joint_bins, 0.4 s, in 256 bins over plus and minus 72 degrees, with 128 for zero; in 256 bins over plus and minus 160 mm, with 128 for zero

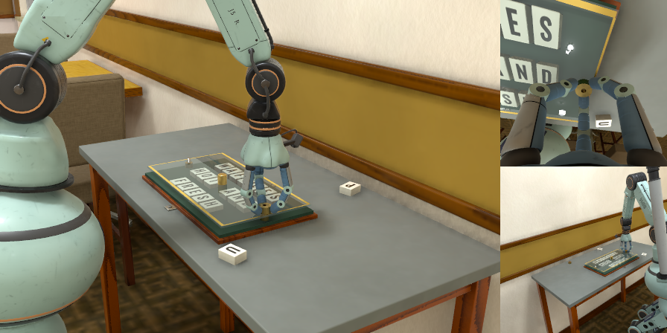R joints 35 25 122 12 25 76, 308 -237 48, 0 0 -100, -52 -85 0, 21, tips 0 -18 146, 16 8 147, -16 10 146. Torso joints 240. Base. Camera -434 -941 498, 66 67 -34, 71 -71 0

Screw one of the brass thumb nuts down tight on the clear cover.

128 128 128 127 128 216 10 128 128 128 128 128 128 128 128 128 128 128 128 128
